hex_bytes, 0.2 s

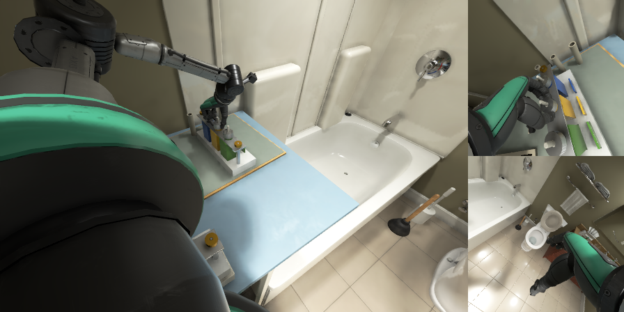R 584 43 -138, 0 100 0, 76 0 65, 96, tips 15 -12 123, 21 106 124, 4 106 125, -13 107 122, -28 104 102. L -70 399 605, 0 100 0, 70 0 -71, 26, tips 15 -25 124, 25 -66 125, 5 -66 125, -10 -42 56, -22 -41 51. Base. Head 50 42. Camera 555, -2 69 73, 100 2 0

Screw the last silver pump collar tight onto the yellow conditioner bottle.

8008008008008008000008008008008008008008008008008008008008008008008018028017FF7FC810E0B8008008008008008008008008007FC7F07F9800800800800800800800800
